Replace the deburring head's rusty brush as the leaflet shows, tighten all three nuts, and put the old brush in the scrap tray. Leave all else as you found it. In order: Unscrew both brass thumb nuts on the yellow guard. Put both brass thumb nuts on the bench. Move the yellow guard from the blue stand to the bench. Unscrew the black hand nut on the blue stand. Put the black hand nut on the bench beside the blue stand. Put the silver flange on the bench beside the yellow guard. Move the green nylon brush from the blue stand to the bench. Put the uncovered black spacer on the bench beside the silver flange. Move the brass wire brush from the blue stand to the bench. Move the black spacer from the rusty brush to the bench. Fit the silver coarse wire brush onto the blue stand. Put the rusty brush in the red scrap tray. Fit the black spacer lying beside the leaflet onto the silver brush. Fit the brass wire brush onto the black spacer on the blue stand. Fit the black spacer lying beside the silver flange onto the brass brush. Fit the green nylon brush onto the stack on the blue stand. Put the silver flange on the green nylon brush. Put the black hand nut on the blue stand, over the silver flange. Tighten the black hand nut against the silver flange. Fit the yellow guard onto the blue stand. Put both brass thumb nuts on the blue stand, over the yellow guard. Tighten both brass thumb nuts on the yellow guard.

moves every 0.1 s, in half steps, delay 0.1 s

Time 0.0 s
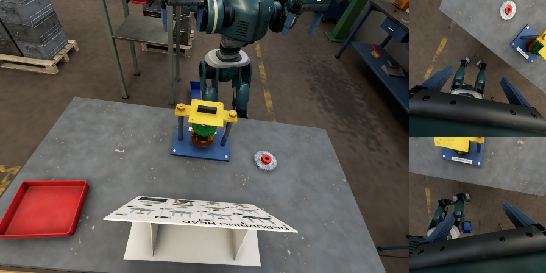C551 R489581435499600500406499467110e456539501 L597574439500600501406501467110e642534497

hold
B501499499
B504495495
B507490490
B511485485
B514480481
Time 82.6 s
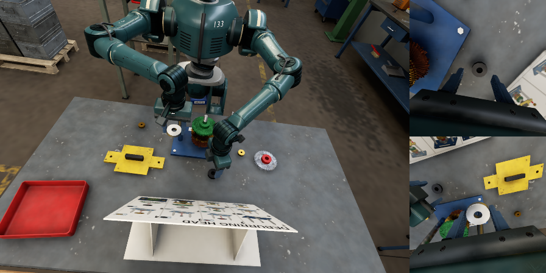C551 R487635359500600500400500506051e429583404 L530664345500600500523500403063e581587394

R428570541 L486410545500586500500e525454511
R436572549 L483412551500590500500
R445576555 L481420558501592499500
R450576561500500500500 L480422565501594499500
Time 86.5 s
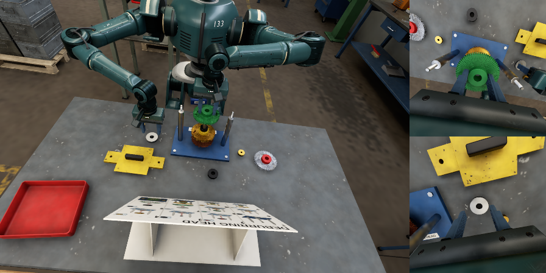C551 R465660381500600500400500506053e401595420 L519625382500600500400500507041e591567401

R541408476 L524478564e534482520
R552412471 L538504584e548492523
R562424466 L550528588e556504526
R571434464 L559544579e562516526
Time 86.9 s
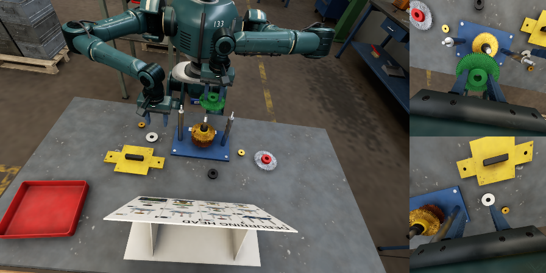C551 R473644376500600500400500506053e407588415 L525624396500600499400500507041e597564404

R581448462 L568558565e568528529
R589458462 L573566551e572538533
R595476468 L579570531e575544541
R599490478 L581572516
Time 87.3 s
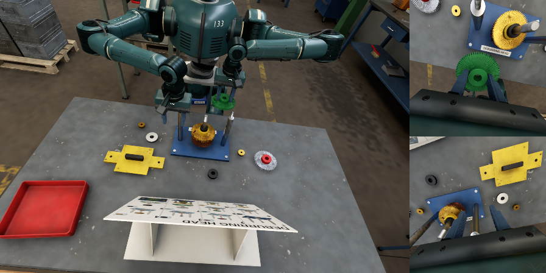C551 R491633368500600500400500506053e423582406 L539636409500600500400500507041e611570410

R596512495 L582572498
R592530513 L582572483
R573544540 L581570471
R552544558 L577568461
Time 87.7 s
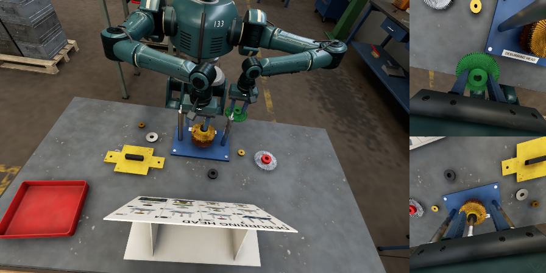C551 R511636369500600500400500506053e442583401 L557652408499600501400499507041e627581422

R531530560 L571568452
R517514548 L565566449
R507504527 L550558456e508510511
L530550470
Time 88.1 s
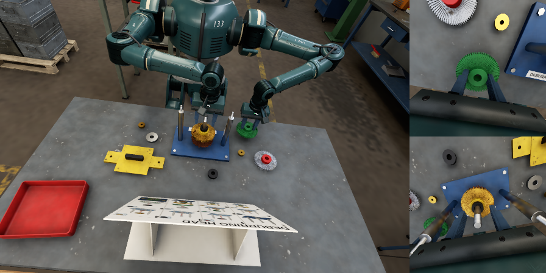C551 R517642380500600500400500506053e445585400 L572668397500600501400500507041e634589432

R500500500 L513540485
L503528494
L499514499
R500500500500498500500 L500504500
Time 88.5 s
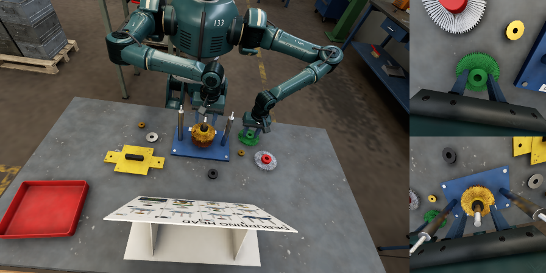C551 R517642380500600500400500506053e445585400 L574674395500600500400500507041e634590430

hold
hold
R500514500 L500504500500500500518
R501528501 L500502500
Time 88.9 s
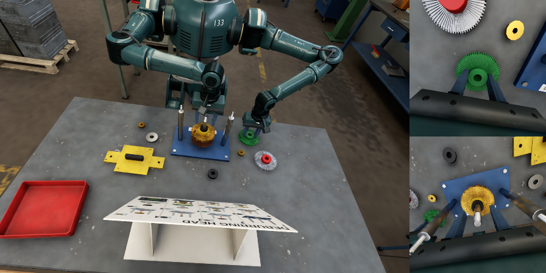C551 R517642380500600500400500505053e445585400 L574674395500600500400500507042e634590430

R501536501
R501534501
R499528501
R497520500
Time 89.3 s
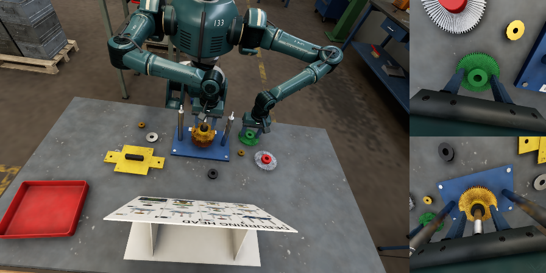C551 R518650381500600500400500505053e446589400 L574674395500600500400500507059e634590430

hold
R501502499
R501500499500502500466
hold
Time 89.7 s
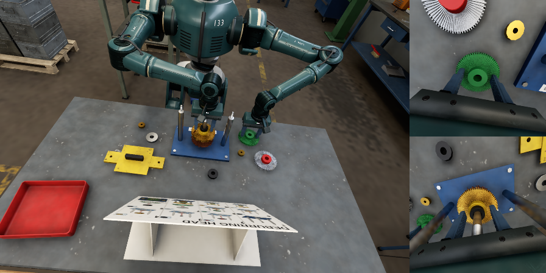C551 R517651380500600500400500506051e446590400 L574674395500600500400500507059e634590430

R500500500500500500500
hold
hold
hold
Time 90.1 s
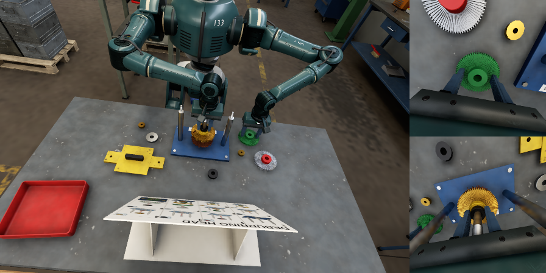C551 R517651380500600500400500506031e446590400 L574674395500600500400500507059e634590430

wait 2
R501478501
R501452501
R500430500
R497424500 L500496500
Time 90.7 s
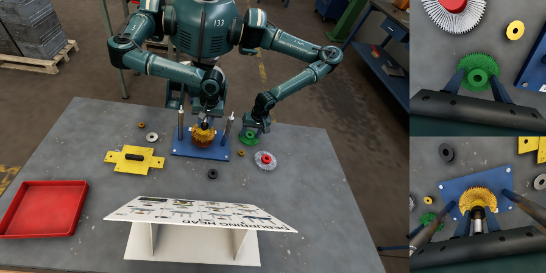C551 R518646380500600500400500506031e445588400 L574674395500600500400500507059e634590430

R500424500 L500482500
R497434503 L497468503500498500504
R487454515 L483458506
R474476531 L465452513500500500500
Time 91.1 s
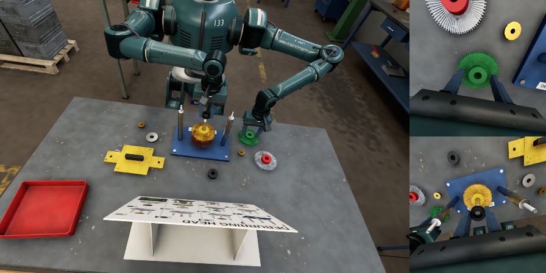C551 R517631381500600500400500506031e445580401 L574671395500600500400500506062e634589431

R453500552 L443448520
R436516569 L426444525
R428532572 L418444525497500500500e458466446
R425542569e418512525 L415444522494500500500
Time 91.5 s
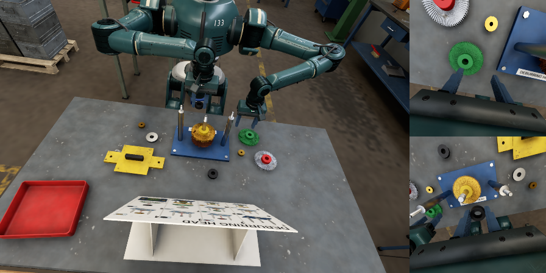C551 R506630393500600499400500506031e430580404 L561658400500600500400500506063e628584422

R423550562e421520528 L415442517484500501500
R423554553e423528531 L417442509473500504500
R422564543e423534536 L421444502467500504500
R422572532e426536542 L422446495466500503500
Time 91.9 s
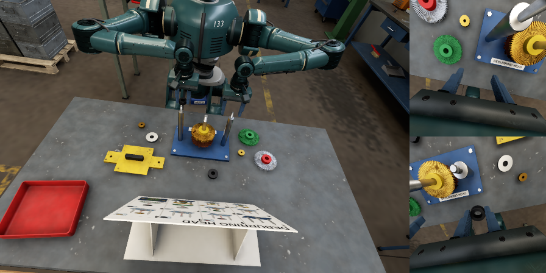C551 R492640405500600500400500506031e417584409 L545647403499599488400500506063e618577414

R426580517 L425446490466500503500
R432584500 L429446483465500504500
R442588481 L434452470465500504500
R455586469 L439462459466500503500
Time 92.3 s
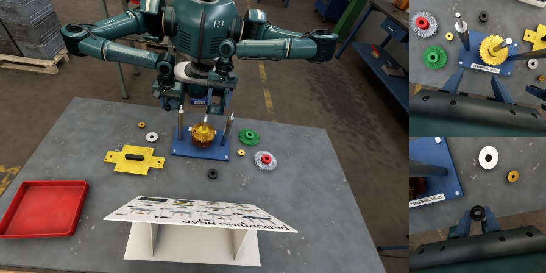C551 R476657409500600501400500506031e402593418 L529636400498593463400500506063e601567405

R472576469 L455486452470500501500
R486560477 L472516449473502501500
R496544487 L489550455472502503500
R499530496 L497570463470500504500
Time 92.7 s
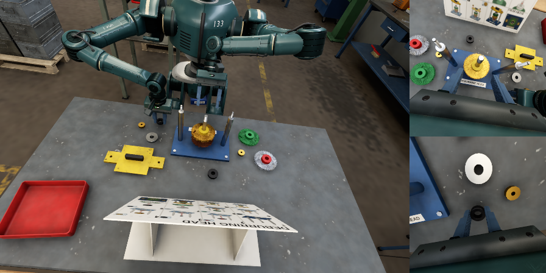C551 R469673403500600501400500506031e399600422 L519632391497582443400500506063e589565400

R500516500 L500568480476500501500
L500552492483500500500
R501504501500502500500 L501528499
L503510500497500500500
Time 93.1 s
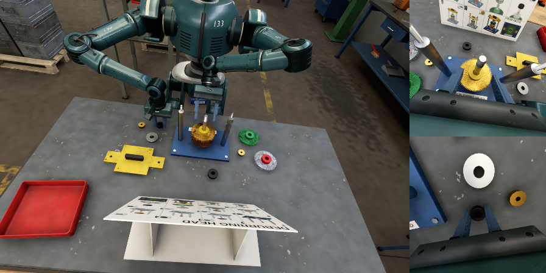C551 R469677402500600500400500506031e400602422 L518645385496571429400500507063e582574396

L501502501
hold
hold
R500502500500500500518 L500512489
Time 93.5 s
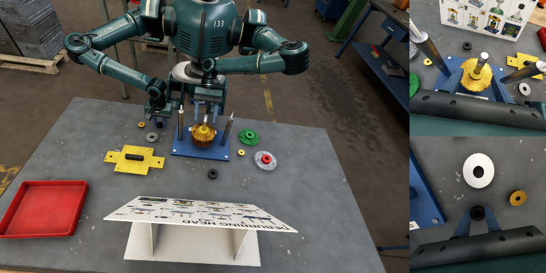C551 R469677402500600500400500507031e400602422 L519647386496570428400500507063e581575395

L500524477
L502530473
L502528476
L502522482
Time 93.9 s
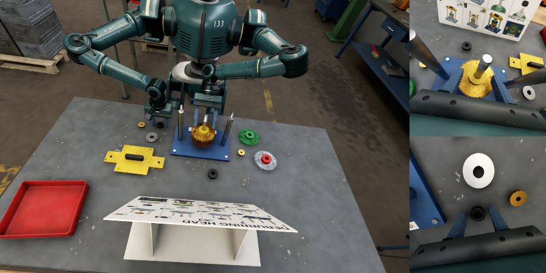C551 R469677402500600500400500507049e400602422 L519652381496570428400500506063e582577395

L500514489
L500506494
hold
hold
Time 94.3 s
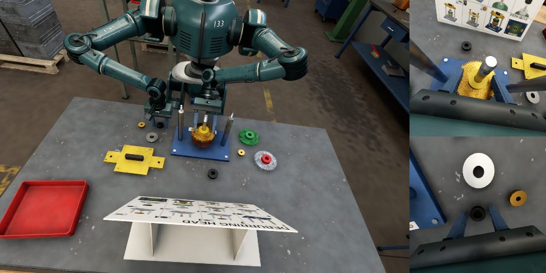C551 R469677402500600500400500507049e400602422 L519654379496570428400500507063e582579395

L500500500500500500466
hold
hold
hold
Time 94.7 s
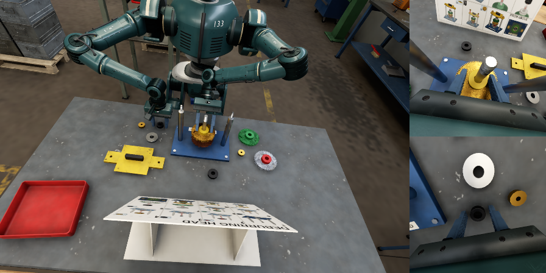C551 R469677402500600500400500507049e400602422 L519654379495570428400500507045e582579395

hold
hold
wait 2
L500482500
L500460500
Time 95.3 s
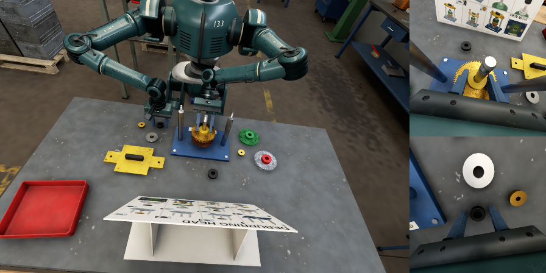C551 R469677402500600500400500507049e400602422 L519654379495570429400500507042e582579395

L501440501
L501428501
L501424501
R501496501 L503424500e521448521
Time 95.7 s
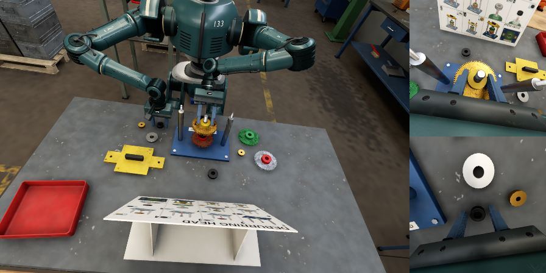C551 R469677402500600500400500507049e400602422 L518641379495570429400500507042e585572397

R501482501 L503424500e518448524
R503466500500500500504 L504424499e523452526
R518458504e509476489 L511418492e532458530
R538456510 L524416479e551464537
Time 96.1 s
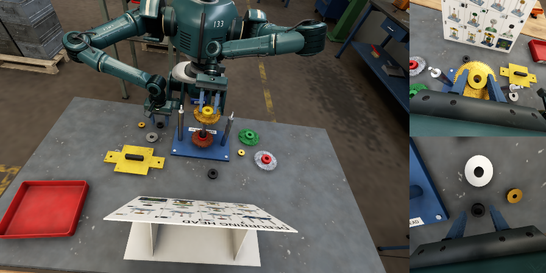C551 R470672402500600500400500507053e399601422 L519625379496570429400500507042e589561402

R564456513 L544434456e569484539
R582456515499500501500 L563456438e579504540
R592456510490500501500 L574480427e582522537
R588460506480500500500 L578502425e572532533
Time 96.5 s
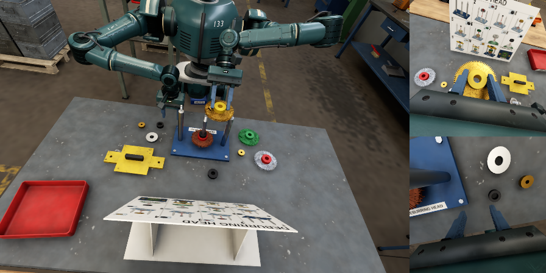C551 R484663405499600499400500507053e408597414 L529613368495570429400500507042e603558410

R579464500472498500500 L575518428e561538527
R574468495467498501500 L574530430e549540524
R568468489465500501500 L570544431e541540519
R564468482463500503500 L565554435e532540513
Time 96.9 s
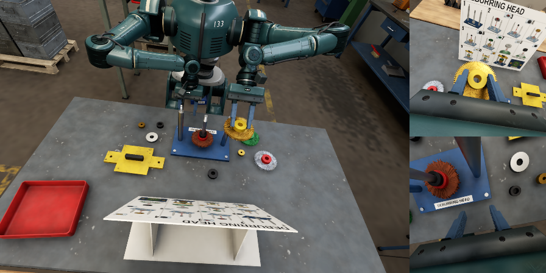C551 R501655404499597477400500506053e426592404 L546618352495570429400500507042e617566416

R561468476463500503500 L561562442e525542509
R558468471465500501500 L557572447e518542504
R550468459465498501500 L548580452e508538497
R541474448465498501500 L540590461e499538490
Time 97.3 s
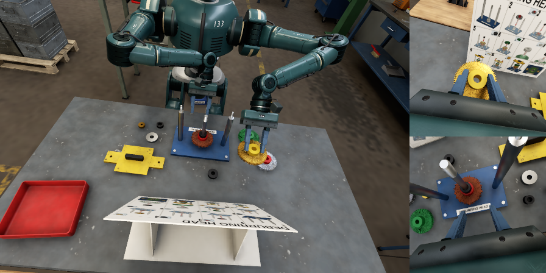C551 R515647397497586449400500506053e448585400 L560634339495570429400500507042e623576418

R523494441467500501500 L528598472
R507516442470500501500 L517602480
R499528459475498500500 L507604487
R497534480480498500500 L503602494
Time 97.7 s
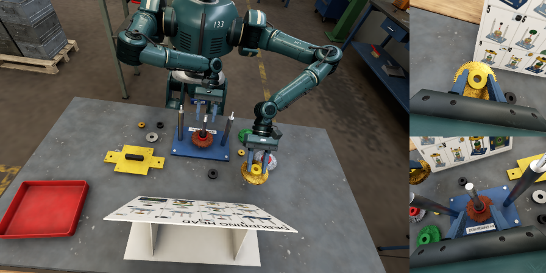C551 R518648386496574433400500506053e452584400 L565654334495570429400500507042e622584416

R496524493 L500586500
L496566501
L494544500
L496528501
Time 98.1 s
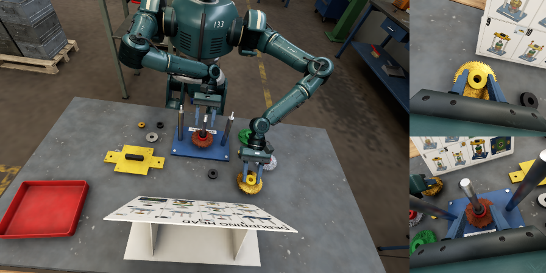C551 R518652385497570428400500505053e454587400 L565672333495570429400500507042e619595412

L499514501
hold
hold
R500512489 L499502501500500500518
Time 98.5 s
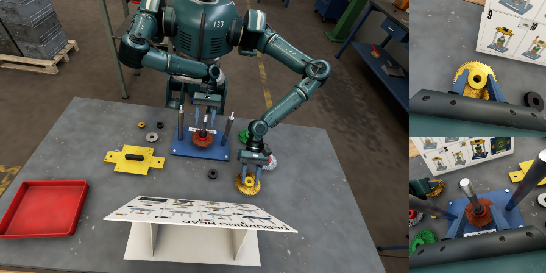C551 R518652385497570429400500505053e454587400 L565673333495570428400500507042e618596412

R499524479
R499530473
R499528476
R499520482
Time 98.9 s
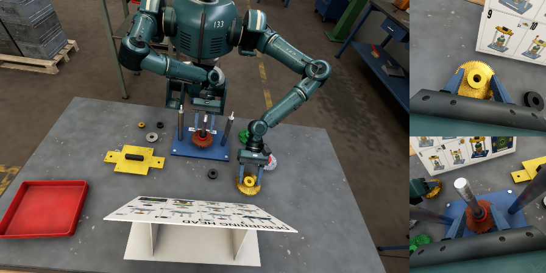C551 R517658380497570429400500505053e454589400 L565673334495570428400500507060e618596412

R499514487
hold
hold
hold
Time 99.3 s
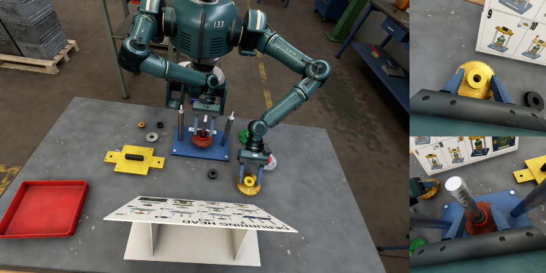C551 R517659378497570429400500505053e453590400 L565673334495570428400500507060e618596412

R500500500500500500466
hold
hold
hold
hold
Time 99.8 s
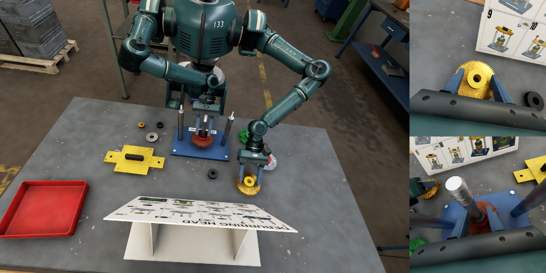C551 R517659378497570429400500505033e453590400 L565673334495570428400500507060e618596412

hold
hold
hold
R500478500 L500484500
R500454500 L501466501500500500504e507474504
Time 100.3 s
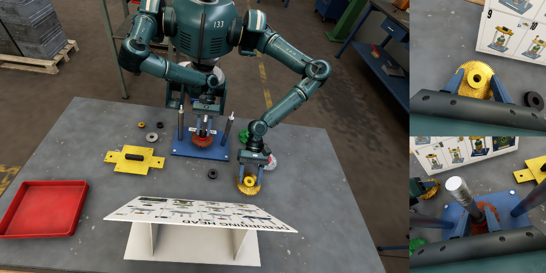C551 R517658378497570429400500505031e453589400 L565672334495570428400500507060e619596412

R500432500 L507448513
R501422501 L515440527500498500500
R500418500 L531442545500486500500
R500418500 L542454562501470501500
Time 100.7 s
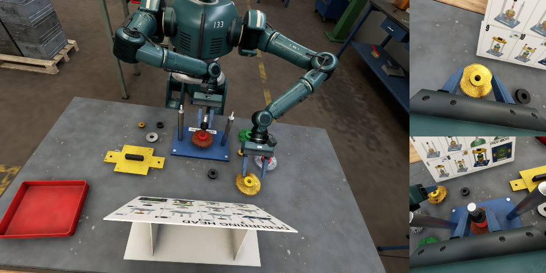C551 R517644379497570429400500505031e451583400 L567662338496570428400500505064e622590415

R500420500 L551480577501446501500
R497422497 L556504582500428500500
R482430490500498500500 L555526581500424500500e482514482
R462442479500496500500 L548538577500428500500e476520473
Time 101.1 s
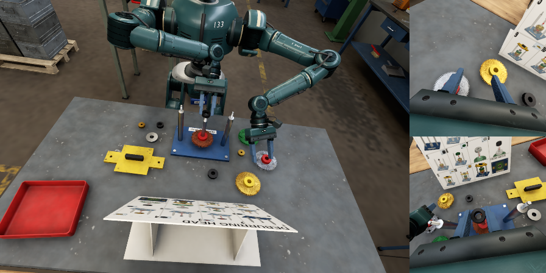C551 R516625378497570429400500504031e446570403 L580660356530570435409499458064e626591419

R435462463500494500500e415488517 L536534560499444499500
R415482449499492501500e395506522 L525528543500462500500
R410504440500490500500e391516529 L513514521501482499500
R413518437500490500500 L503504506501494499500
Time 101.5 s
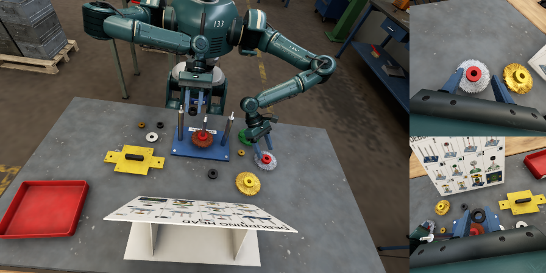C551 R500621368501570429400500498031e425570408 L586665366548570447425500433064e623594417

R418532435500492500500
R423546433500492500500
R434558433499490501500 L500502500
R444566432497490500500
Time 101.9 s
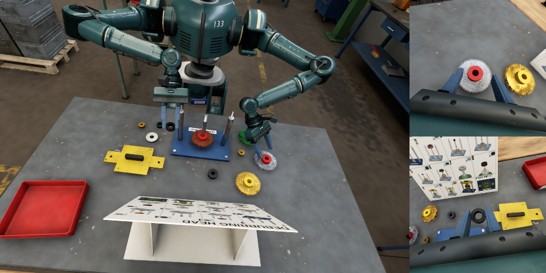C551 R485628355505570429400500492031e412576413 L586665366548570447426500433064e623594416

R458574435499490499500
R469584435500490500500
R483590438500490500500
R497594443500490500500
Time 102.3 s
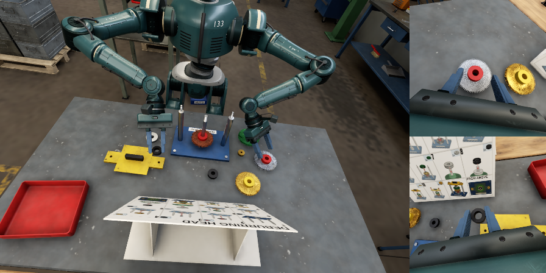C551 R476645341511570429401500485031e407585415 L586665366548570447426500433064e623594416

R510598451500490500500
R520598458499492499500
R521584470499494499500
R520568483500496500500
